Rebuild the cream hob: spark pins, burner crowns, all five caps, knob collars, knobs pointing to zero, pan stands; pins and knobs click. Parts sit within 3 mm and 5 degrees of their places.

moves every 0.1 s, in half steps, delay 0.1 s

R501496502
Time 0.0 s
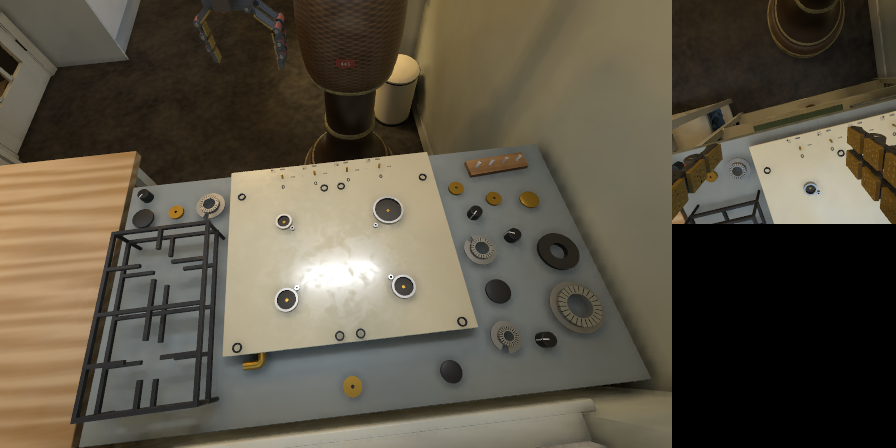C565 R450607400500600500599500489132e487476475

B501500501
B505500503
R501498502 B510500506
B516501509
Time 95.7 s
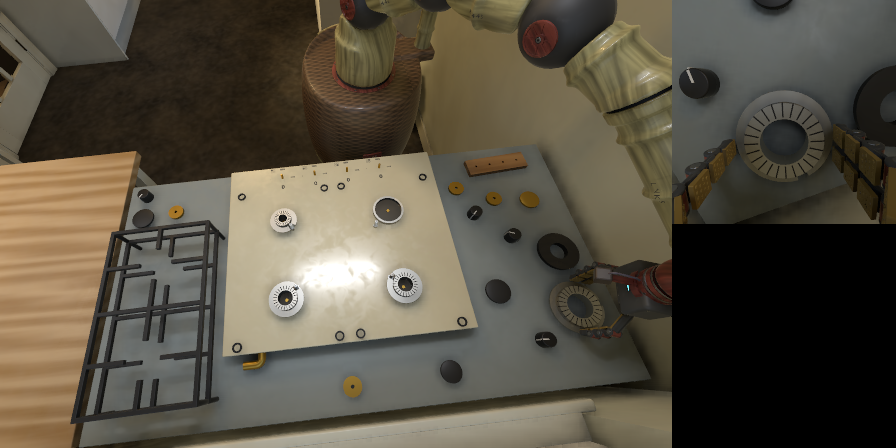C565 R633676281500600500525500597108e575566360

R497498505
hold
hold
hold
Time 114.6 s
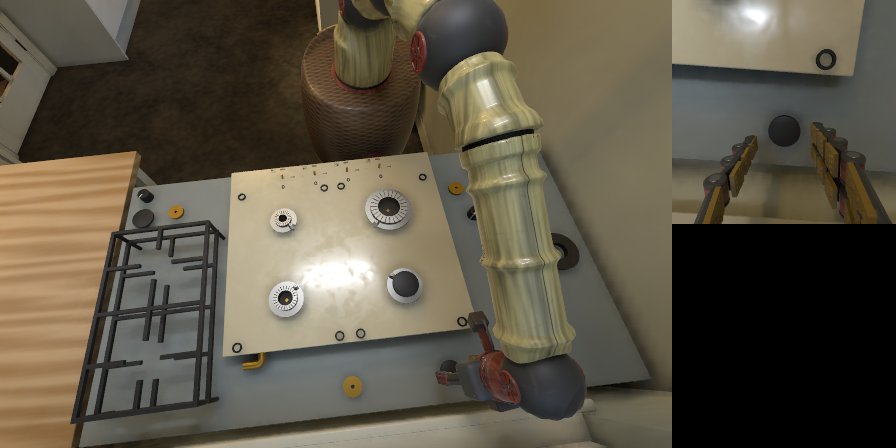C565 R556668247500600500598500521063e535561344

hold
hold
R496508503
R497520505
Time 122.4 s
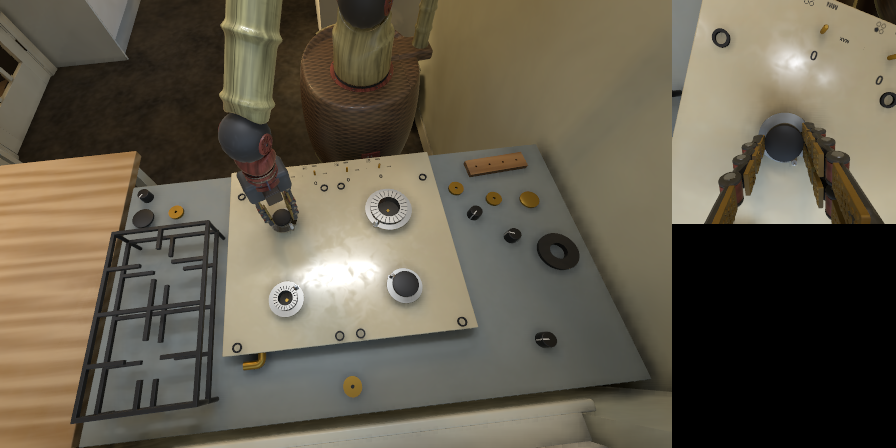C565 R460661334500600500589500546043e490514396

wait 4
R502496502
R504496501
hold
hold
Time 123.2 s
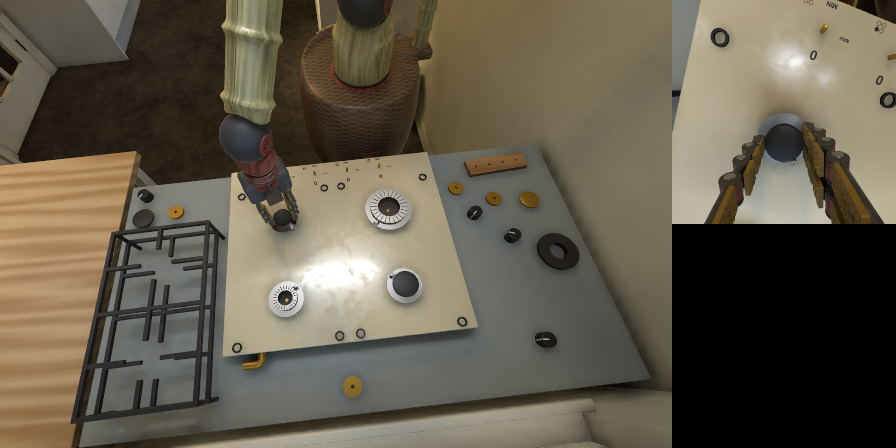C565 R460661334500600500589500546043e490514396

hold
R502498502498500500514
hold
hold
hold
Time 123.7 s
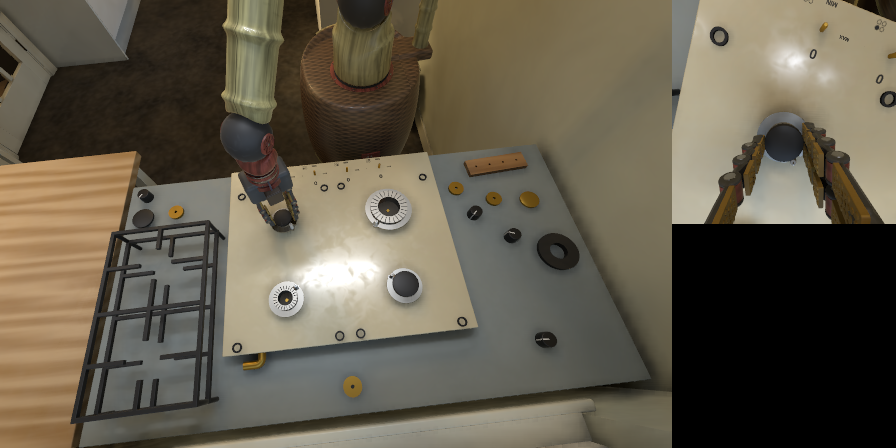C565 R460661334500600500589500546043e490514396

hold
hold
hold
hold
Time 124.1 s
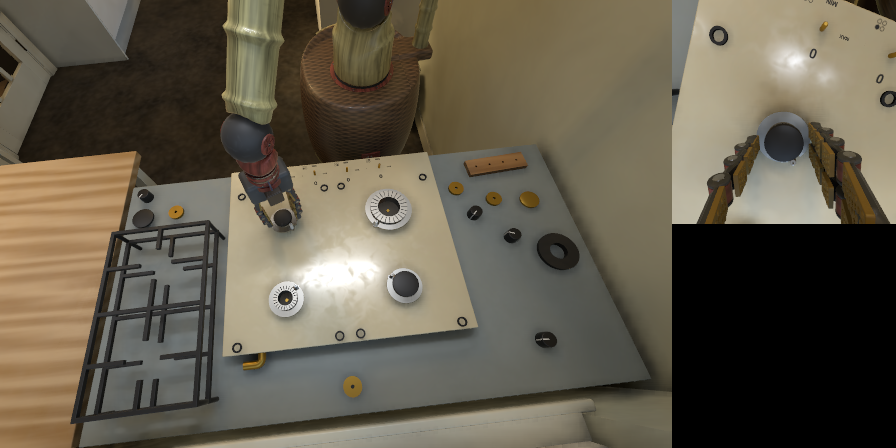C565 R460662334500600500589500546058e490514396

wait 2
R500480502500500500517
R496462503
R476446504500502500500
R451444509500504500500
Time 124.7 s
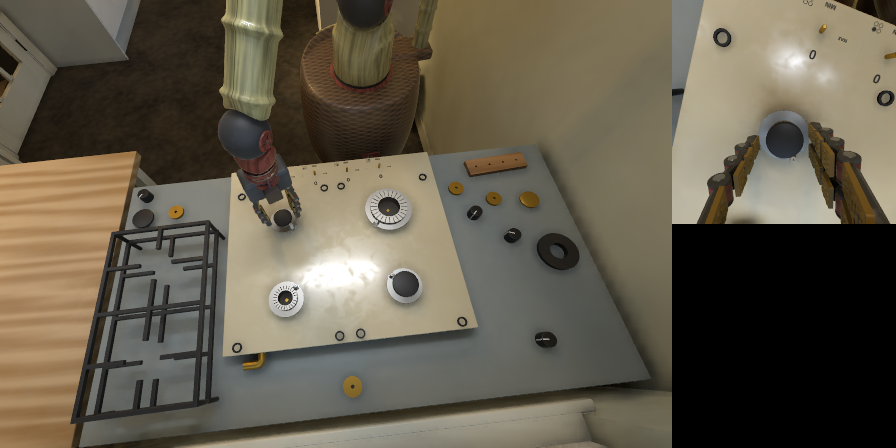C565 R460658334500600500589500546058e491512398

R421450510500512500500
R402460511500518500500
R394474511502522500500
R392480511502524500500
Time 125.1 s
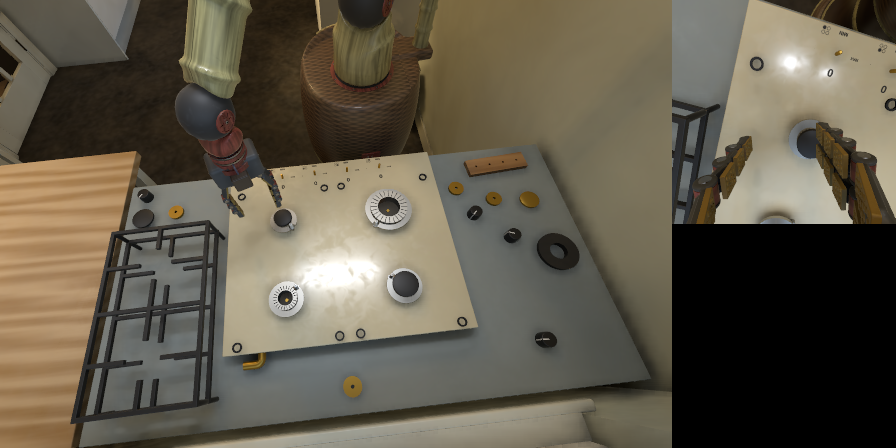C565 R446649336500600499592500540075e486510402

R393486513500524502500
R393488515500524502500
R393492513500524502500
R391496513500524502500
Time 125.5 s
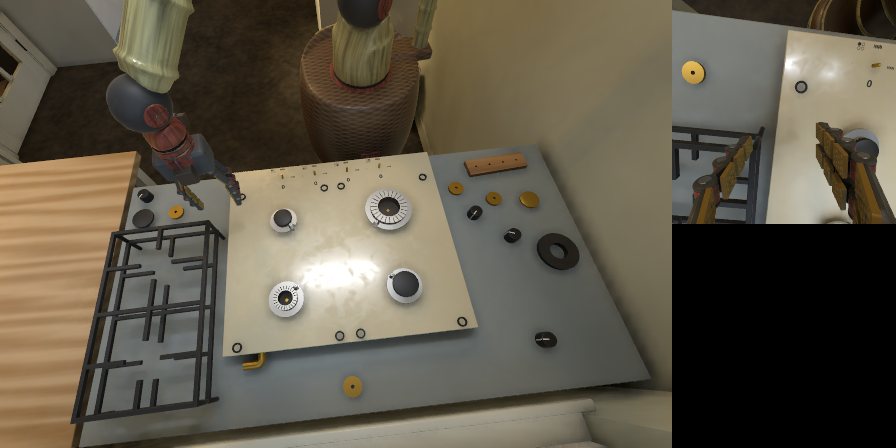C565 R423646338501600500597499524075e476513401

R390498511500524502500
R391498513500524502500
R393500513501522504500
R393504513499522504500
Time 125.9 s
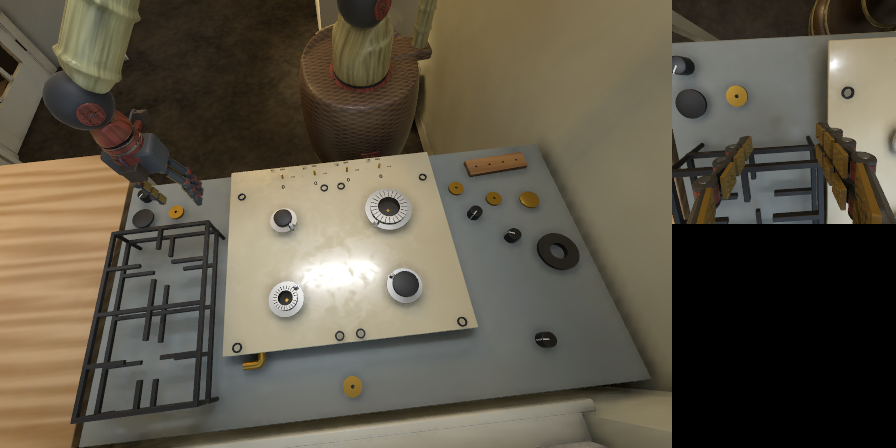C565 R400646340502600500600498507075e464519399

R397514512498524502500
R399526512500524502500
R405546513500524502500
R414558509500522502500
